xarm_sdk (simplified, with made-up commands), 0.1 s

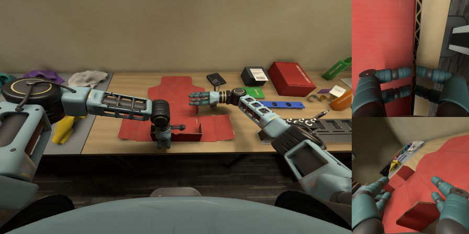R 571 -95 87, 14 97 -19, 75 -23 -62, 83, tips 19 -50 131, 19 49 131, -19 54 130, -19 -50 131. L 373 47 17, 0 -1 -100, -100 0 0, 0, tips 19 10 105, 19 -4 101, -19 -4 101, -19 9 103. Base. Head -1 56. Camera 121 -1 585, 56 -1 -83, -1 -100 0
right.set_servo_cartesian([571.2, -94.5, 86.7, -106.9, -49.7, 5.1])
right.set_gripper_position(631)
right.move_thumb(18.5, -49.7, 130.7)
right.move_index(18.6, 49.4, 130.8)
right.move_middle(-18.6, 53.7, 129.9)
right.move_ring(-18.6, -49.8, 131.0)
left.set_servo_cartesian([372.9, 46.9, 16.5, 179.7, -0.4, -90.1])
left.set_gripper_position(0)
left.move_thumb(18.6, 9.6, 105.1)
left.move_index(18.6, -3.7, 101.3)
left.move_middle(-18.6, -4.2, 101.3)
left.move_ring(-18.6, 8.7, 102.8)
base.move(0.0, 0.0, 0.0)
head.move(-0.8, 56.2)

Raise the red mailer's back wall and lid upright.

right.set_servo_cartesian([549.2, -96.4, 100.6, -103.7, -56.8, 3.0])
right.set_gripper_position(629)
right.move_index(18.6, 48.6, 130.7)
right.move_middle(-18.6, 48.5, 131.1)
right.move_ring(-18.6, -50.1, 130.5)
left.set_servo_cartesian([374.6, 47.0, 6.2, 179.6, -0.2, -90.0])
left.set_gripper_position(2)
left.move_thumb(18.6, 4.4, 102.0)
left.move_index(18.6, 0.8, 100.7)
left.move_middle(-18.6, 1.0, 99.8)
left.move_ring(-18.6, 0.1, 99.6)
base.move(-0.1, 0.0, 0.0)
